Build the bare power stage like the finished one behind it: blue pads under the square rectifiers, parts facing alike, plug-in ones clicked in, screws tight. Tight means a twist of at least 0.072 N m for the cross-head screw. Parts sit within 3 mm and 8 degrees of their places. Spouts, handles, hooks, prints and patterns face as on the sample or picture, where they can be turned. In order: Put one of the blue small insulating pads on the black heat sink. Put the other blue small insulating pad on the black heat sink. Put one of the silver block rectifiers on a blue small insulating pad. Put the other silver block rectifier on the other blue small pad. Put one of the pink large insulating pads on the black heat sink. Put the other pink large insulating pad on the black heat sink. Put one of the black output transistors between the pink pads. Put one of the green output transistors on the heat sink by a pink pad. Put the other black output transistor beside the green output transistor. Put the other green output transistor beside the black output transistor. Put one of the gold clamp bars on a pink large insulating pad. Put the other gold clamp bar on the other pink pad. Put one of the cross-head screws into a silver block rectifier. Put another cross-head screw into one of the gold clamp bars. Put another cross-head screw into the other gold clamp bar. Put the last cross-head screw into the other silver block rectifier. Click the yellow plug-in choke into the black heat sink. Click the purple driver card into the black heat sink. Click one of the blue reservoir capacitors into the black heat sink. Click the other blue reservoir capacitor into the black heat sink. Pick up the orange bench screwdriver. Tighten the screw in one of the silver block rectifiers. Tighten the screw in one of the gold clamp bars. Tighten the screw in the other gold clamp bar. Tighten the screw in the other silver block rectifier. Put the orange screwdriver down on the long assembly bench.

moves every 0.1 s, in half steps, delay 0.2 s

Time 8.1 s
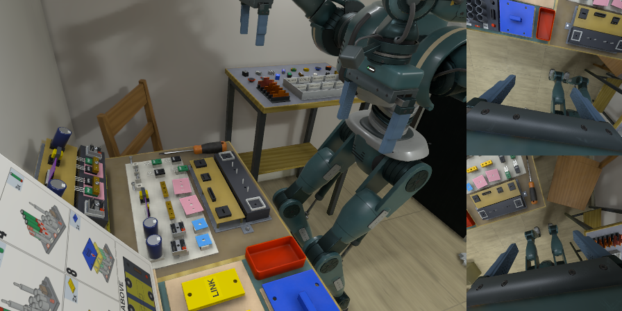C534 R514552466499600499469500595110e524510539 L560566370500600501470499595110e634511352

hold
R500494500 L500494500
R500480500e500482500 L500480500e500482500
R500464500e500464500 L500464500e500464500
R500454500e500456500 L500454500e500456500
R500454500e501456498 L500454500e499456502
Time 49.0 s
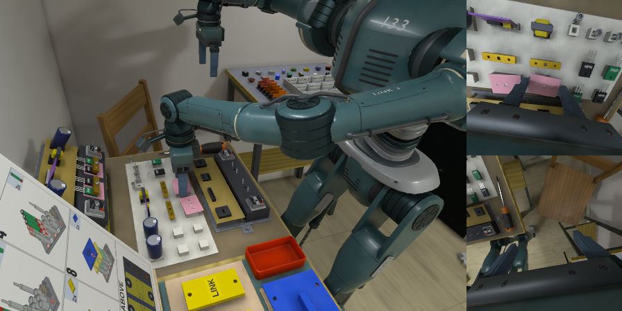C534 R484582488499600500465500594110e533537544 L475629403500600501474499597063e531557356

L500500500498500499492
L500500500
L500500500500500500500
hold
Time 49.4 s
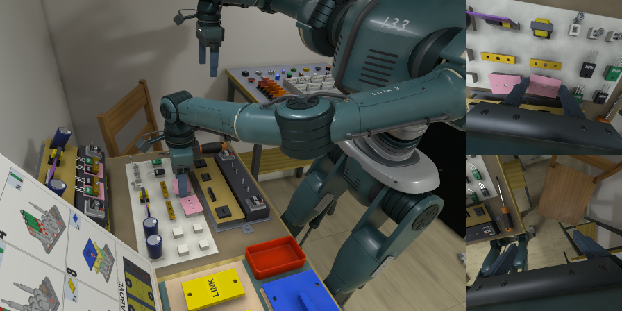C534 R484582488499600500465500594110e533537544 L475629403501600500474500597058e531557356

hold
hold
L504490501
L513480506500498500500
L533470515500496500500
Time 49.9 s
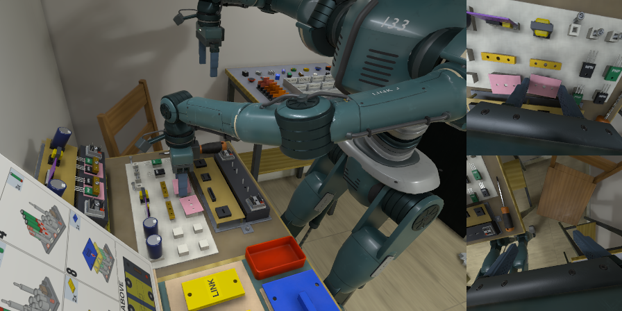C534 R484582488499600500465500594110e533537544 L475629403501600500474500597057e531557356

L557466525500496500500
L573468534500494500500
L584472539501494498500
L587476538501494498500
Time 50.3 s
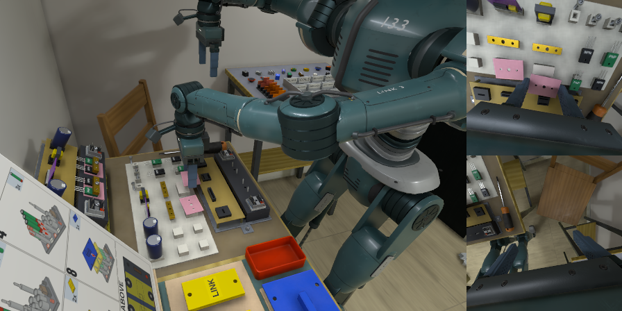C534 R484582488499600500465500594110e533537544 L482623406500600500472500596057e531554351

L585478537500494500500
L572488531500494500500e501504498
L553500525501496498500e501512503
L527510513
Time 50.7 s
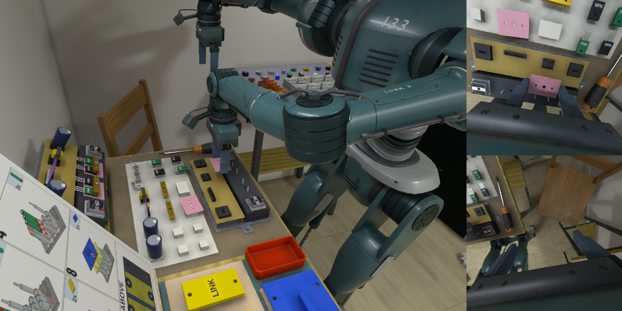C534 R484582488499600500465500594110e533537544 L501618414500600500468500595057e532552346

L509516505
hold
hold
hold
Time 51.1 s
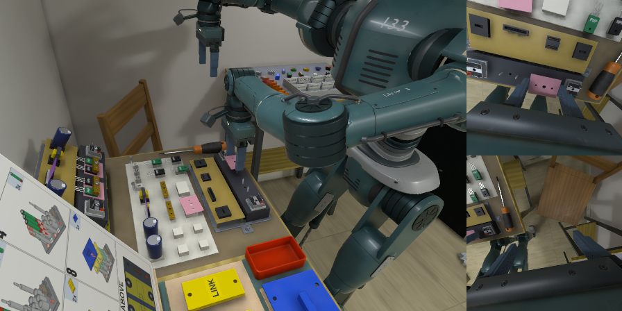C534 R484582488499600500465500594110e533537544 L508619418501600500466500594057e532554347

L500500500
hold
hold
L500500500500498500500
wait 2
L500506500500502500500
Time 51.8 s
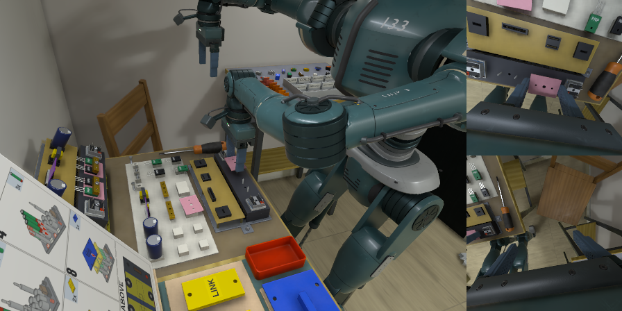C534 R484582488499600500465500594110e533537544 L508620418501600500465500594057e532554347

L500514500
L500518500
L500518500
L499516502
